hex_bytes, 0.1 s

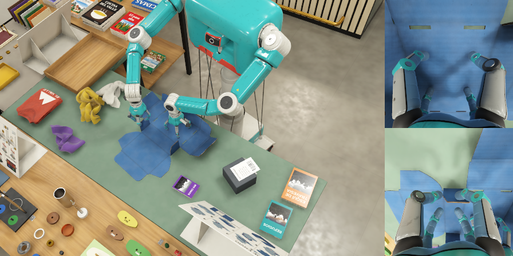R -387 1417 1042, -4 100 -5, 100 4 2, 36, tips 0 -25 122, 24 0 121, 0 24 121, -25 0 121. L -199 1486 1026, 0 100 0, 3 0 -100, 96, tips 0 54 124, 55 0 123, 0 -55 123, -55 0 123. Base. Camera 1501, -7 82 57, 100 8 0

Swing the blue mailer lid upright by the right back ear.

80C80785E800800800B998008117FA7EF8008038007F18038118008038067FE8138008008003C8800800800800800800800800800800800800800800800
